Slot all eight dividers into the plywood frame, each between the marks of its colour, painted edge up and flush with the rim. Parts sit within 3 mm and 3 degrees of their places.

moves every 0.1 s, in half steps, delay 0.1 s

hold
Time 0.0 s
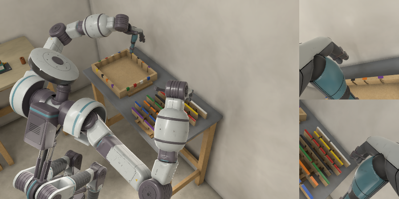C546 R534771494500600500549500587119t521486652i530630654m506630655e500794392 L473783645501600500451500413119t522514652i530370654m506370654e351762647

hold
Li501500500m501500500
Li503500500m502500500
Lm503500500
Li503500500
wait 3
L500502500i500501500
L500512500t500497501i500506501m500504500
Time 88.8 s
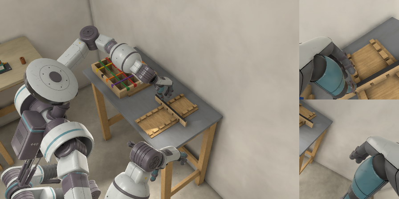C546 R513771406500600500581500559119t521486652i530630654m506630655e440794327 L516816560502600500420501440016t522460653i534424655m509424654e406751619

L503534495
L503536495
L502536498
L500534500e504514501
L500530500498500500500e502510502
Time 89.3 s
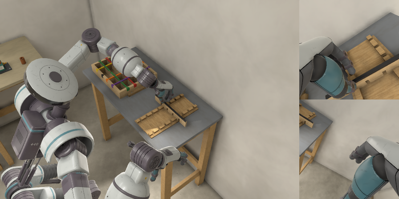C546 R513771406500600500581500559119t521486652i530630654m506630655e440794327 L517824559502600500420501440016t522460653i534424655m509424654e408756619

L500524500
L500516502
L500512500
L500504500
hold
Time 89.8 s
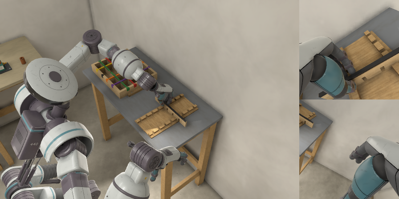C546 R513771406500600500581500559119t521486652i530630654m506630655e440794327 L517830559501600499420500440016t522460653i534424655m509424654e408758619

hold
Lt500496500i500504500m500503500
Lt500494500i500505500m500504500
Li500505500m500504500
Lt500495500i500506500m500505500
Lt500500499i500501500m500505500
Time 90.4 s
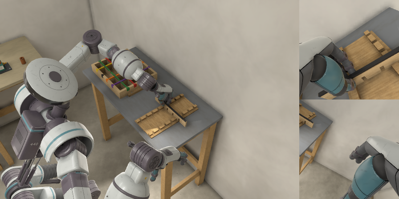C546 R513771406500600500581500559119t521486652i530630654m506630655e440794327 L517830559501600499420500440008t522456654i534428655m509427654e408758619

Lt500500499m500505500
Lt501487496i498506498m500503498
Lt502474491i497512495m499507495
Lt504465486i497516494m499512493
Lt504468487m499513493
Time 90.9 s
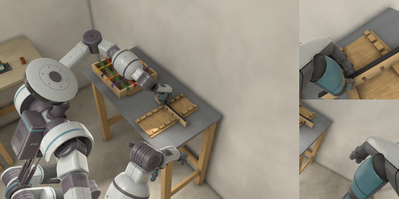C546 R513771406500600500581500559119t521486652i530630654m506630655e440794327 L517830559501600499420500440004t521454653i533430655m509430654e408758619

L500492500i497516493
L500476500t504470487
L500454500i496517493m498514493
L498432500e489462496
L487422518500510500500e467460509
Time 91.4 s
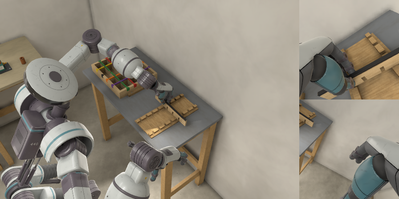C546 R513771406500600500581500559119t521486652i530630654m506630655e440794327 L517825559501600499420500440003t521453653i533430655m509430654e408756619

L469418547500524500500e428468535
L449438578500536502500
L434466599500544502500
L429492608500548500500e367536568
L429500608500548500500e363540561
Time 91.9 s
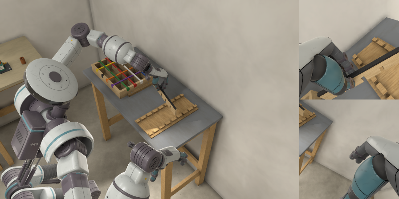C546 R512771406500600501581500559119t521486652i530630654m506630655e440794327 L507809573500600500408500461003t521453653i533430655m508430654e387752630

L429500608500550500500e370540548
L427500606498550500500
L427502608498550502500
L429500610500550502500e408546520
L429502608500550500500e417542514
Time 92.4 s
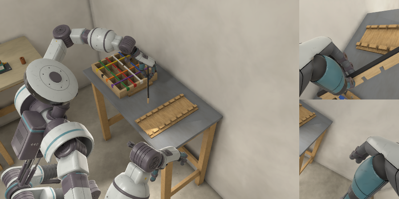C546 R512771406500600501581500559119t521486652i530630654m506630655e441794327 L488808602500600501400500505003t521453653i533430655m508430654e355763642

L429502606500548500500e431534510
L429502608500548500500e448534506
L429502608500550502500e464530503
L429502608500550502500t503471488e474524502
L429500608500550502500e484518500
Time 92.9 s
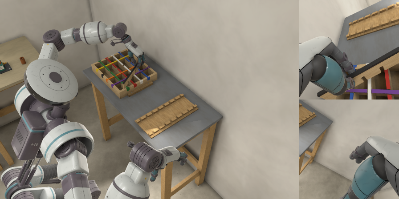C546 R512771406500600501581500559119t521486652i530630654m506630655e441794327 L470808630502600502412501548003t521453653i533430655m508430654e337773644

L434506599500546502500e496514501
L446508583500538502500
L459514563501530504500
L474520540501520504500
L487518522500510502500
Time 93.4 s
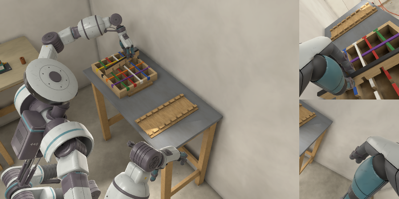C546 R512771406500600500581500559119t521486652i530630654m506630655e440794327 L454810654503600502436501577003t521453653i533430655m508430654e335777645

L495510509500504502500
hold
hold
L500500498
L498506498496500503500t504470487
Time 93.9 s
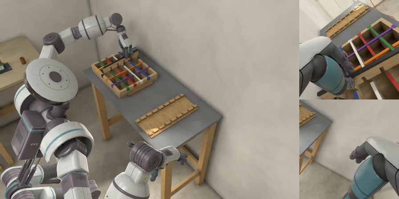C546 R513771406500600500581500559119t521486652i530630654m506630655e440794327 L452812657503600501440500580003t521453653i533430655m508430654e336778645

L496518499490500503500
L496520501488500502500
L496512503
L498506500
L500508498
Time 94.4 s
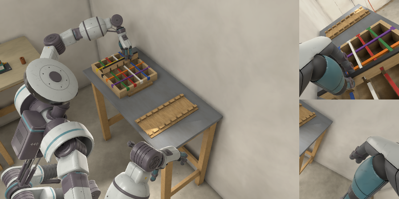C546 R513771406500600500581500559119t521486652i530630654m506630655e440794327 L452815657501600495440505580003t521453653i533430655m508430654e336780645

L500510498
L500514500
L498512500
hold
L498504498
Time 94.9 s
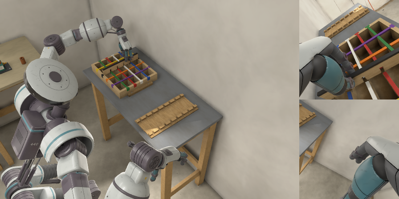C546 R513771406500600500581500559119t521486652i530630654m506630655e440794327 L451818657501600496440504580003t521453653i533430655m508430654e336781645

L500510498498500502500
L502516500497500505500
L502520502
L500524502498500502500
L500524500
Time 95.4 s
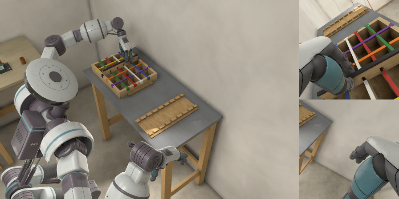C546 R513771406500600500581500559119t521486652i530630654m506630655e440794327 L451821657499600494440504580003t521453653i532430655m508430654e337782645

L500526498
L500528498
L500526500
L500522498
L500516498
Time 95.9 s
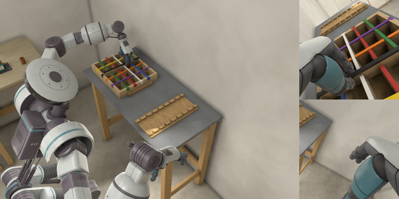C546 R513771406500600500581500559119t521486652i530630654m506630655e440794327 L451828657499600494440504580003t521453653i532430655m508430654e337785645

L500510500
L500504500
hold
hold
Lt502484495i499509497m500507497
L500500500t500501500i500501500m500501500
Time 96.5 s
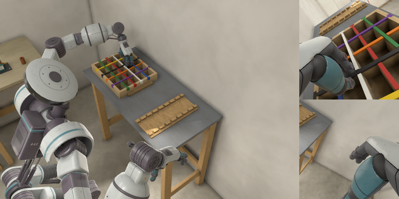C546 R513771406500600500581500559119t521486652i530630654m506630655e440794327 L451830657499600494440504580003t521453653i532430655m508430654e336786645

Li500499500m500499500
L500500500
L500498500t500500499i500499500m500499500
L500494500i500499500m500499500
L500482500t500504500i499495500m500495500
L500468500t500509500i500492499m500491500
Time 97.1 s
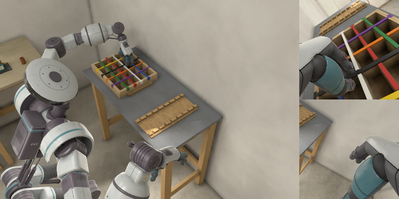C546 R513771406500600500581500559119t521486652i530630654m506630655e440794327 L451830657499600494440504580008t521456653i533428655m508428655e337786645

L500448500500498500500t501512500i501490499m501489500
L498432498500494500500t501512500i501489500m501488500
L488416490502480500500t501511500i501489500m501489500e465466497
L479410483504464499500t500511500i500489500m500489500e439462495
L470416476506452499500t500511500i500489500m500489500e422466491
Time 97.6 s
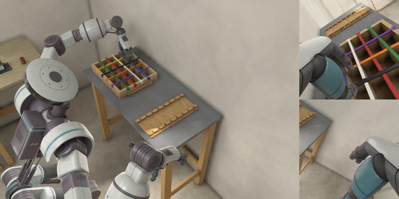C546 R513771406500600500581500559119t521486652i530630654m506630655e440794327 L451815656499600494435504576036t521470653i533414655m509413654e334781645

L466434475506446501500t500510500i500490500m500490500
L470452478504450501500m500495500
L477466481502458500500
L486474486502470500500
L489480492502480500500
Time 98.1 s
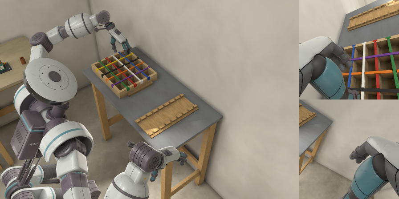C546 R512771406500600500581500559119t521486652i530630654m506630655e440794327 L443799650500600499409500541061t521483653i533401655m509401655e316775642

L493490495500490500500
hold
hold
hold
hold
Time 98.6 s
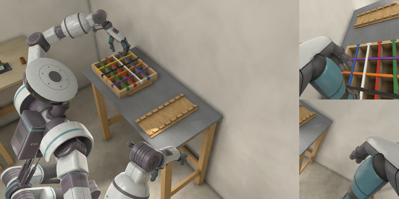C546 R513771406500600500581500559119t521486652i530630654m506630655e440794327 L441796649500600500405500532062t521483653i533401655m509401655e312775642

hold
hold
hold
hold
hold
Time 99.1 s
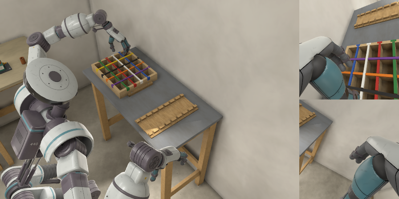C546 R513771406500600500581500559119t521486652i530630654m506630655e440794327 L441796649500600500405500532062t521483653i533401655m509401655e313775642

hold
hold
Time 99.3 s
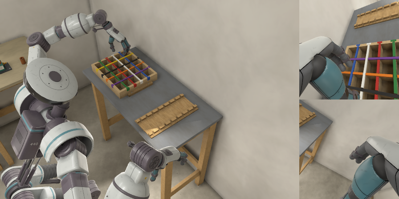C546 R513771406500600500581500559119t521486652i530630654m506630655e440794327 L441796649500600500405500532062t521483653i533401655m509401655e313775642

hold
hold
hold
hold
hold
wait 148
done
